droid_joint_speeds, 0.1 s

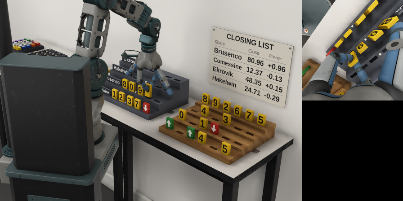R joints -8 41 8 121 -4 47 6, 513 -140 62, 7 1 -100, 81 -58 5, 8, tips 0 -13 156, 124 0 138, 0 13 158, -124 0 138. Torso joints 553. Base. Camera -1149 -449 764, 90 16 -41, 18 -98 1

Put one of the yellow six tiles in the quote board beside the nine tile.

[-0.02, 0.05, -0.03, 0.15, -0.01, -0.22, -0.03, 1.00, 0.000, 0.000, 0.000, 0.000, 0.000, 0.000, 0.000, 0.000, 0.000, 0.000, 0.000, 0.000, 0.000, 0.000, 0.000, 0.00]
